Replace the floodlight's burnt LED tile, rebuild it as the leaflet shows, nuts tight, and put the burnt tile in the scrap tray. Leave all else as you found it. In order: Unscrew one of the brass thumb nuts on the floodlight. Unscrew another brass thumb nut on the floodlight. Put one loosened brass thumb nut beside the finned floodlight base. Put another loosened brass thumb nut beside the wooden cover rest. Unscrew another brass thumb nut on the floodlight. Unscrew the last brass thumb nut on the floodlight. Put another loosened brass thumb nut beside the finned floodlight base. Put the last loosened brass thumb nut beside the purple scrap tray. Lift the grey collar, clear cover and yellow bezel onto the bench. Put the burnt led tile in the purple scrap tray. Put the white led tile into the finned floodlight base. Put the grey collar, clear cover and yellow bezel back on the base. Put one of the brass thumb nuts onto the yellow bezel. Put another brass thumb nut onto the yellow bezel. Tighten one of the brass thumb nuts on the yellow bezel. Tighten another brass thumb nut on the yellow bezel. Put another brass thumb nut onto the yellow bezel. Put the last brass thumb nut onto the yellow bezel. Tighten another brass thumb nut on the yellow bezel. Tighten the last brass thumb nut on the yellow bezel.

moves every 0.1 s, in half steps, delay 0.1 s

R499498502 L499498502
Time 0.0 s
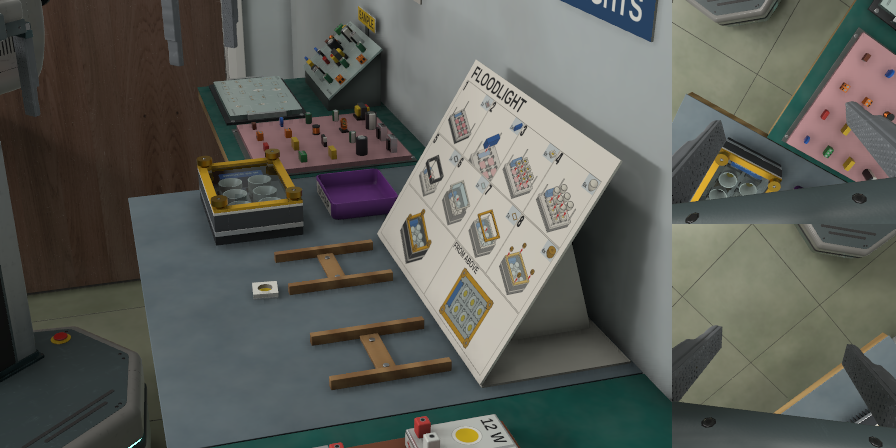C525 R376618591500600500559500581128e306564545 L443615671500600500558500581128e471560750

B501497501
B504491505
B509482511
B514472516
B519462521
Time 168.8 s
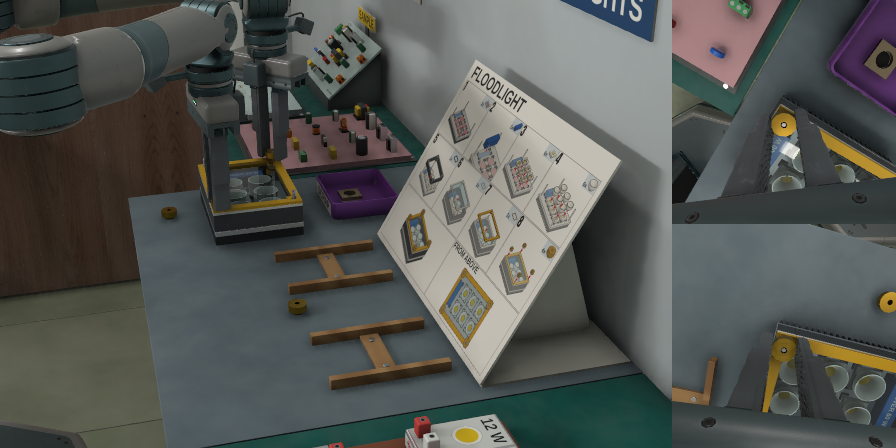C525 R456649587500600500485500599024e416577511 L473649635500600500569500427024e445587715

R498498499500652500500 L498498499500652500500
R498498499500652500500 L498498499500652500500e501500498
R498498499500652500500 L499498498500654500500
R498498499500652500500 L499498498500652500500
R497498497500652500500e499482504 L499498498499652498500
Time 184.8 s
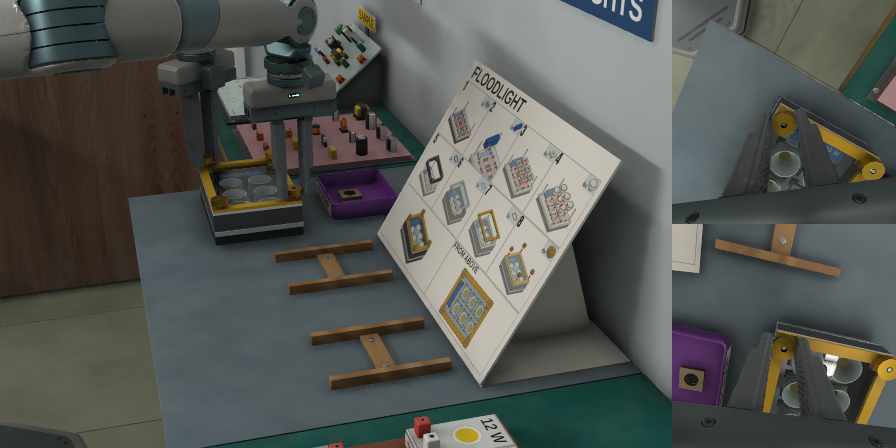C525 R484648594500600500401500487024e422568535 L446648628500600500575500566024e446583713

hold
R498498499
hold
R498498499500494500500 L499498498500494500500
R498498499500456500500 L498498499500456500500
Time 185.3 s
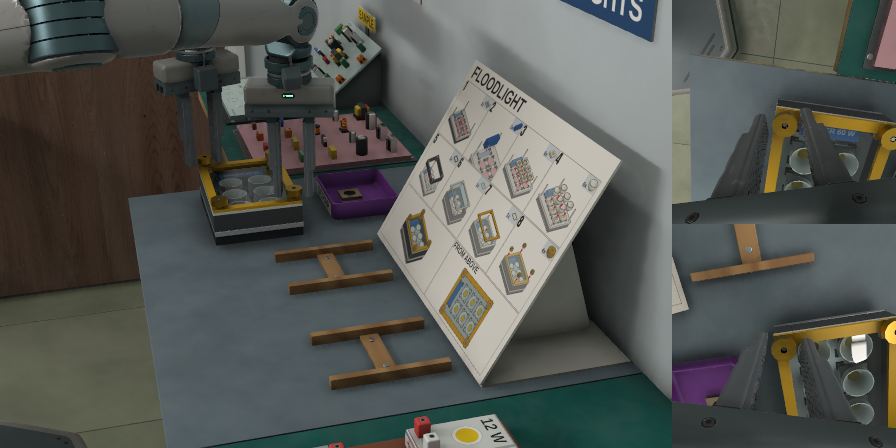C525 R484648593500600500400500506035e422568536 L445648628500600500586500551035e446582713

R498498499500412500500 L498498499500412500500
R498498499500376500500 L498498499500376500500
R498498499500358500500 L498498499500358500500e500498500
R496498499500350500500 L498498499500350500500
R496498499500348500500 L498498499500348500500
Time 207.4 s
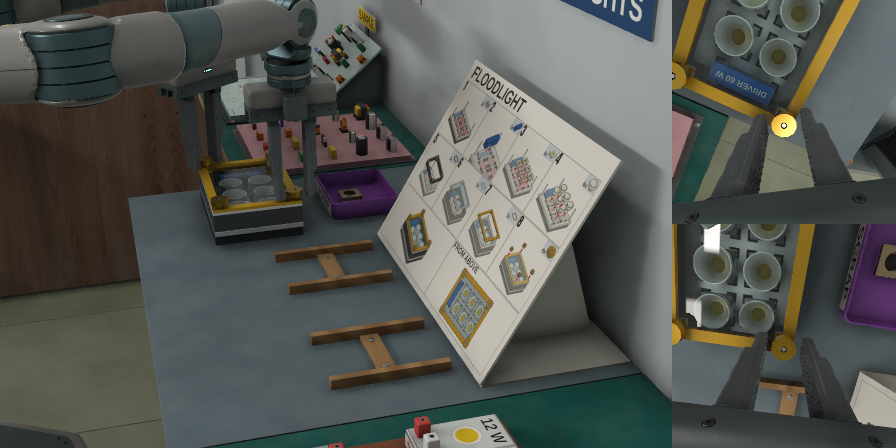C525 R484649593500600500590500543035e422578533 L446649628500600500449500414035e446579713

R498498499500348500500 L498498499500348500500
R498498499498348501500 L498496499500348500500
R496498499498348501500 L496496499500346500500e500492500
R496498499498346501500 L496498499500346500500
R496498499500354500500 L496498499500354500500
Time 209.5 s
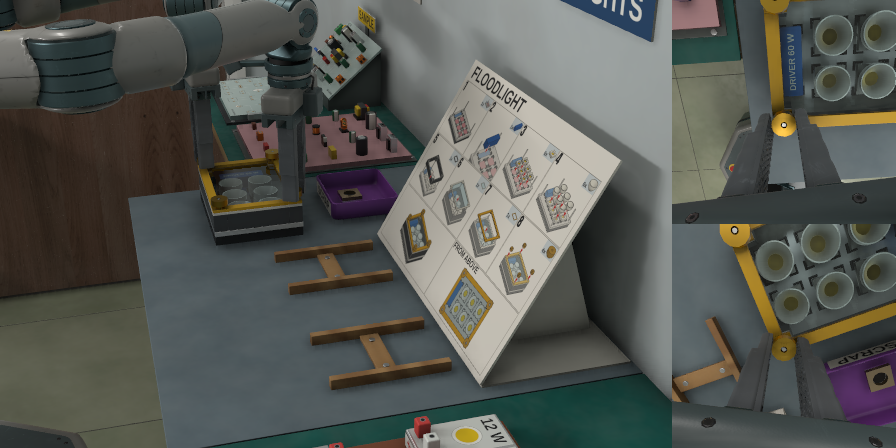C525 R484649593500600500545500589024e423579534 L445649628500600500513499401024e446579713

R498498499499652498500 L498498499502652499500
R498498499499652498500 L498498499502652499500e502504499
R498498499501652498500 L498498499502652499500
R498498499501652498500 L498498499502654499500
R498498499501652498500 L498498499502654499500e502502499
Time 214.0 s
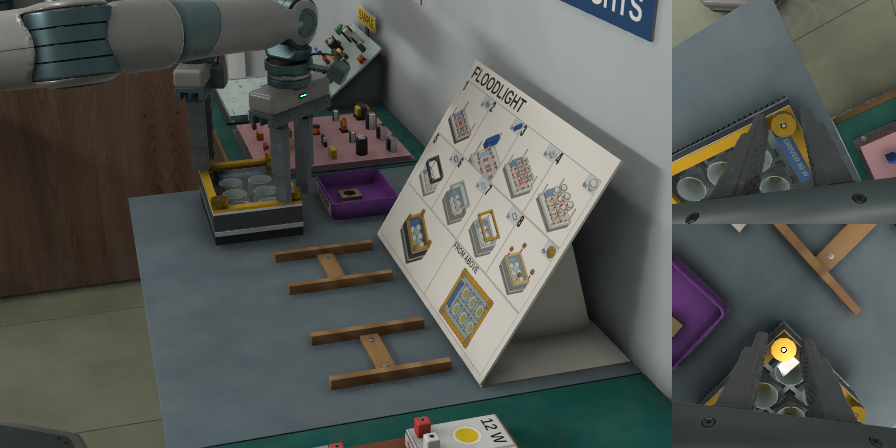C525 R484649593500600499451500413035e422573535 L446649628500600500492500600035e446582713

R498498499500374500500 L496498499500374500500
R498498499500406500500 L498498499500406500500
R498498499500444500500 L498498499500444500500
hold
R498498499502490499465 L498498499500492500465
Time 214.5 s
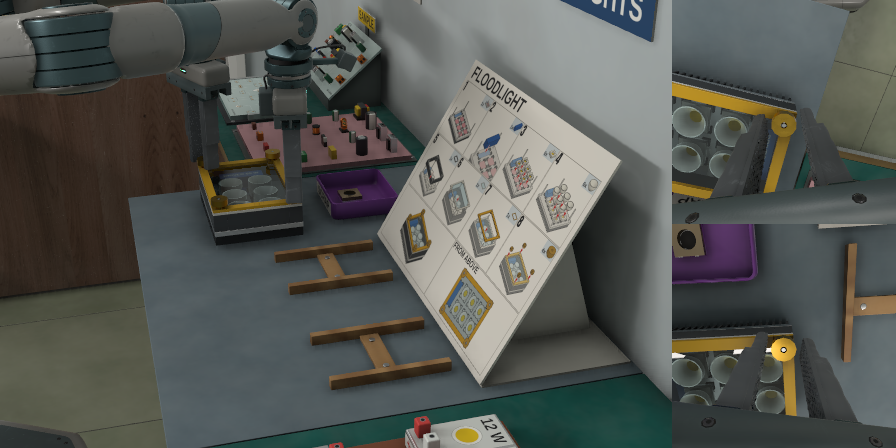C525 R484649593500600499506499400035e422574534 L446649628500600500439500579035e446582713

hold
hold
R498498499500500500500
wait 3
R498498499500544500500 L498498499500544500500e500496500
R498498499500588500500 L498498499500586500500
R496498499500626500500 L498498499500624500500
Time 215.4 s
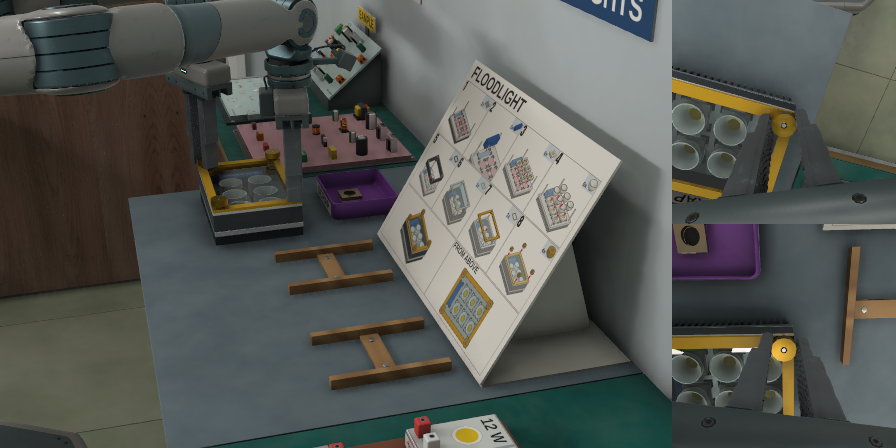C525 R484649593500600500499500400024e422574534 L446649628500600500445500583024e446581713

R496498499500636500500 L498498499500634500500
R496498499500606500500 L498498499499606498500
L498498499499566498500
hold
hold
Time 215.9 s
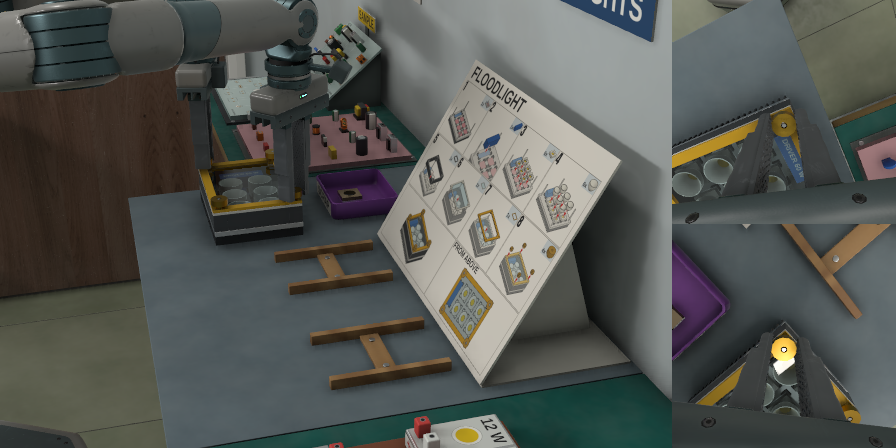C525 R484649593500600500438500422024e422573535 L446649628500600500508500600024e446583713

hold
hold
R498498499499504498513 L498498499500502500513
hold
hold
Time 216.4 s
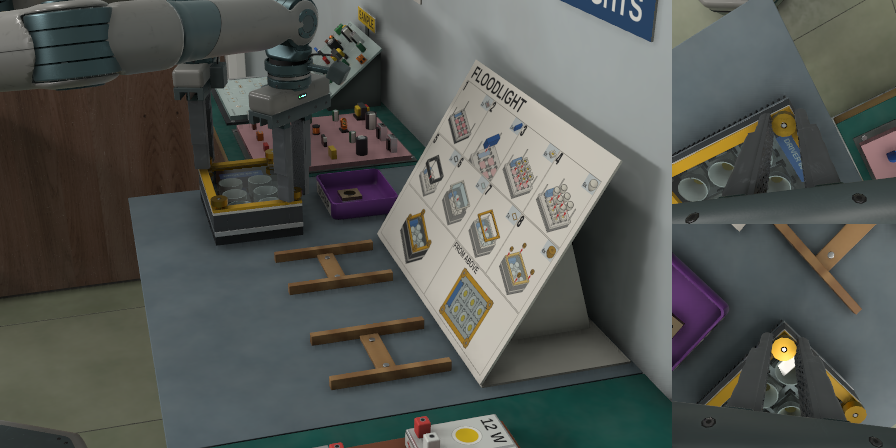C525 R484649593500600500436500423037e422573535 L446649628500600500511500599037e446583713

hold
R498494499500500500500 L498494499
R498480499500494500500 L498480499502496499500
R498458499500488500500 L496460499502488499500e501472496
R501430496500478500500 L492430502500478500500
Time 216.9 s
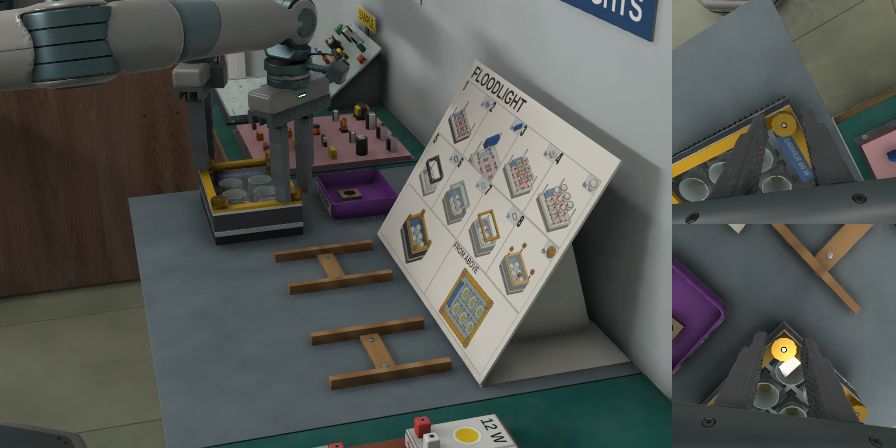C525 R484648593500600500436500423037e422572535 L446648628500600500510500599036e446581713

R506404490500468500500 L486404508500468500500
R514384482500460500500 L480382516500460500500
R520372476500456500540 L473374522500456500540
R519388478500460500540 L473388522500460500540
R516412481500470500540 L478412517500470500540e483448515
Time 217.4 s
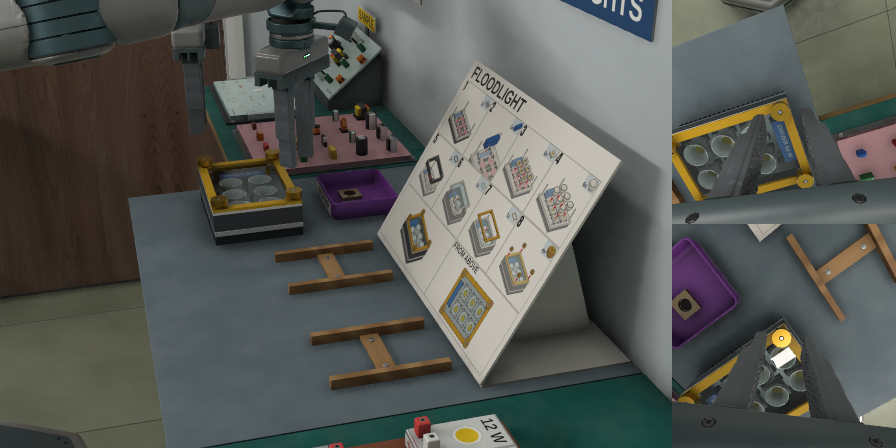C525 R486629591500600500455500411061e420562536 L443629631500600500488501599066e444570715

R509446487500482500524 L484446511501482502523
L491472505501490502500
R499488496500496500500
hold
hold
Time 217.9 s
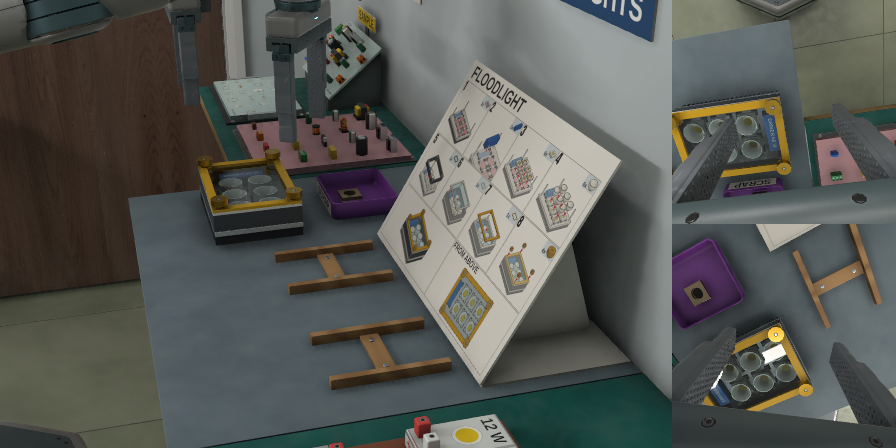C525 R488620589500600500464500407100e420559538 L441620633500600499477500597100e442565716

hold
hold
hold
hold
hold
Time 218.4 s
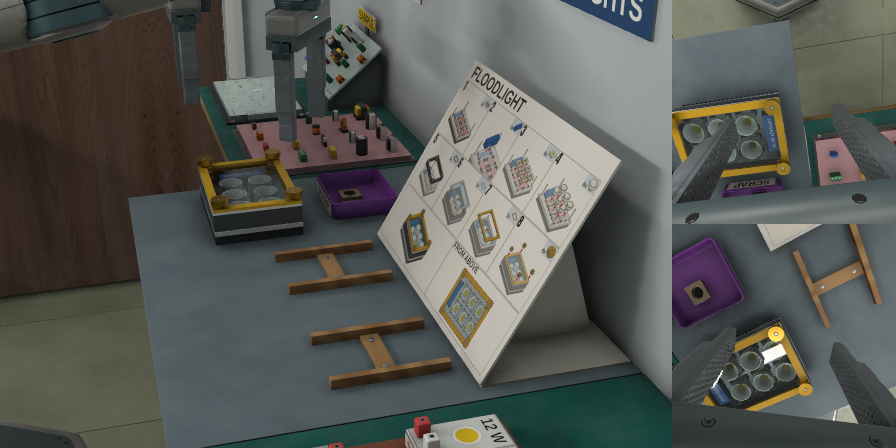C525 R488620589500600500465500406100e420559538 L441620633500600500477500597100e442565716

hold
hold
hold
hold
hold
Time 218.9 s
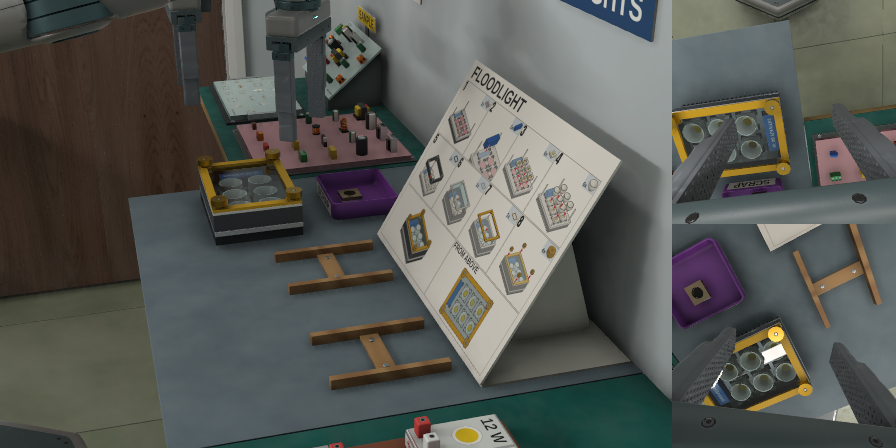C525 R488620589500600500465500406100e420559538 L441620633500600500477500597100e442565716

done
